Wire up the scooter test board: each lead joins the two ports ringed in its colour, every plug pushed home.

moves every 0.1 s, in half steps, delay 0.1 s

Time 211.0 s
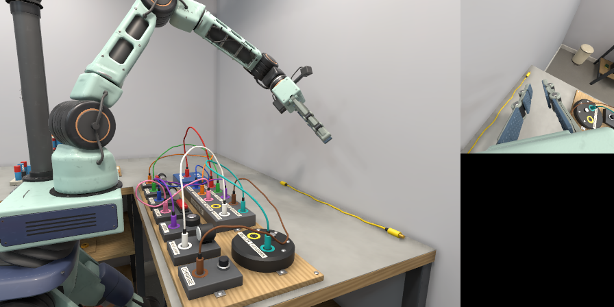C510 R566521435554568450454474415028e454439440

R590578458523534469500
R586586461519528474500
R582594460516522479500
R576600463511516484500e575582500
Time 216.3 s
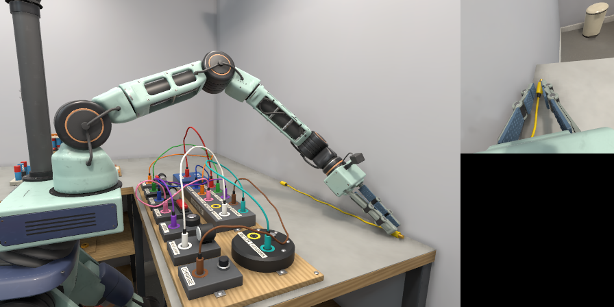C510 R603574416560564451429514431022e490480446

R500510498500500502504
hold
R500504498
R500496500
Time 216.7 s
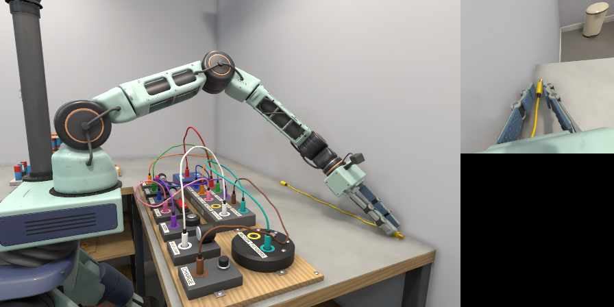C510 R603574416560563452429514430026e490480446

R500482500e496488499
R502464500
R502462500
R500478498
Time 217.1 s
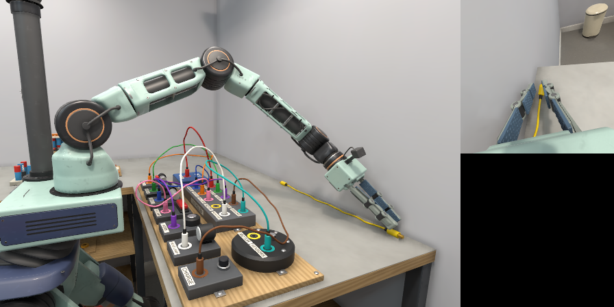C510 R603570416560564452429513431026e489477445

R500490500
hold
R502498502
hold
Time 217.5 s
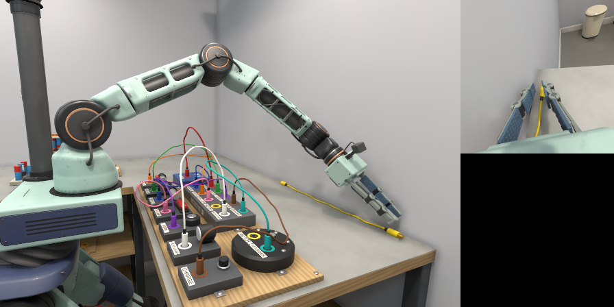C510 R603568416559564452429513431026e488475444

hold
hold
R497504505496500503500
R492510510493500505500
R485518519492500510500
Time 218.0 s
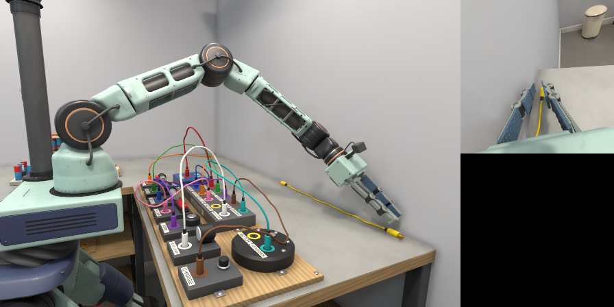C510 R603568416559564451429512431026e488476445

R486522521490500510500
R489524516491500508500
R494528511495500505500
R499522504
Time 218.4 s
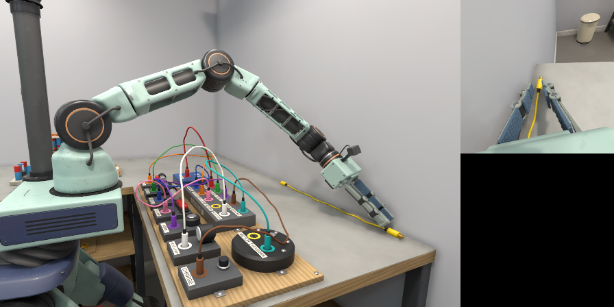C510 R600572420555564446428503430027e489480447

R498518500
R498510498
R495504497
R489502496
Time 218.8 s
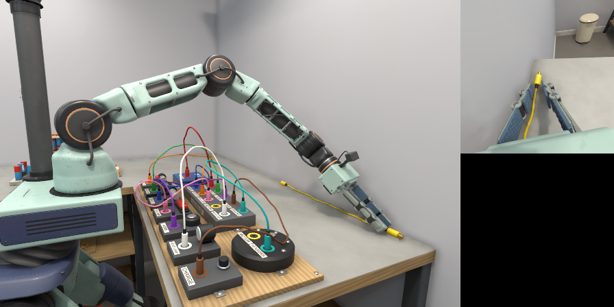C510 R600576420554564446428502430027e490482447

R482500493
R480500492
R480500490
R484500491
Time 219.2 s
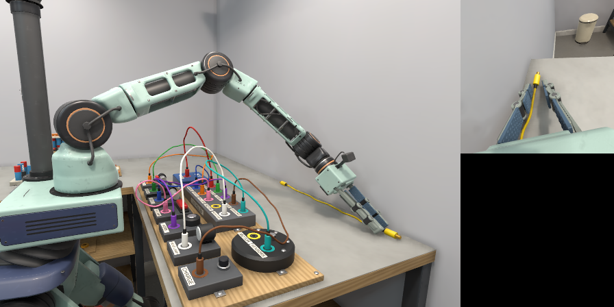C510 R596576419555564446429502430027e488480449

R491498494
R496500499
hold
hold
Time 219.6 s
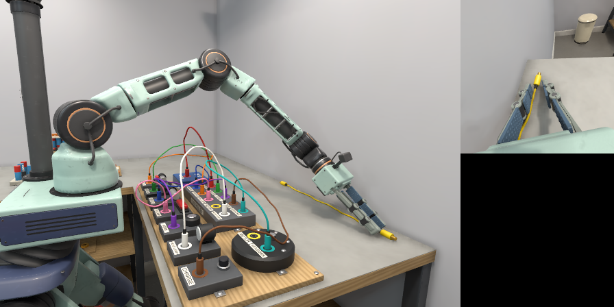C510 R594576418555564446429502430027e486478449

hold
R506500499500508500500
R510500498500516500500
R513502493498524500500
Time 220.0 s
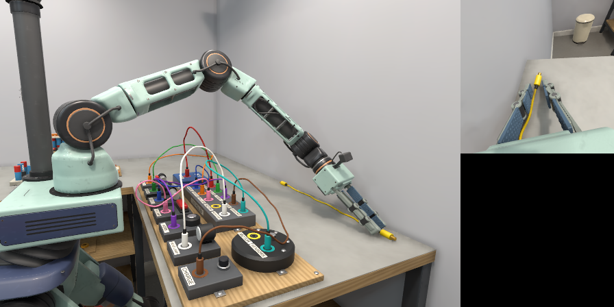C510 R595576418552564444426502433028e487479449

R514500489498528500500
R512502490500526502500
R508502488500522500500e527540472
R504502491500514500500e517526481
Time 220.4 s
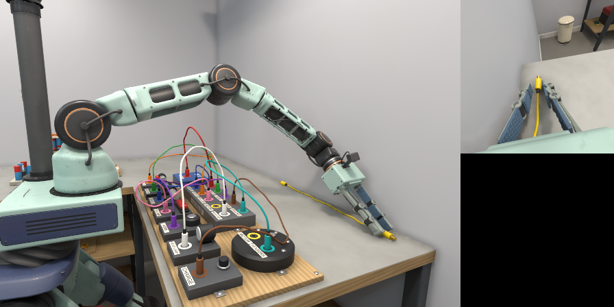C510 R597576416540565435414501448027e493488445

R503504493
R502504498
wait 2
R500504498500500500473
hold
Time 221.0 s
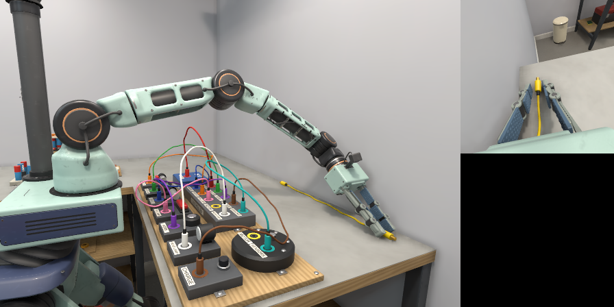C510 R598576414537565433412501452027e496492443

hold
R500504500
hold
hold
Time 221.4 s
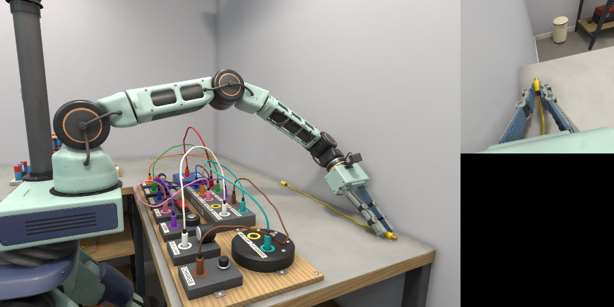C510 R598576414537564433412501452014e496492443

hold
hold
hold
hold
R500474500
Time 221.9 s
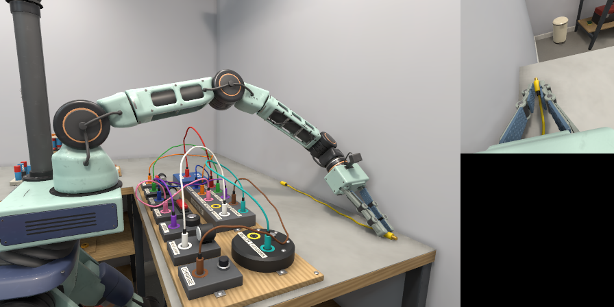C510 R598576414537564433412501452013e496492443

R494444499500498502500
R475414495498494513500
R449406489497488529500
R427422481497480549500
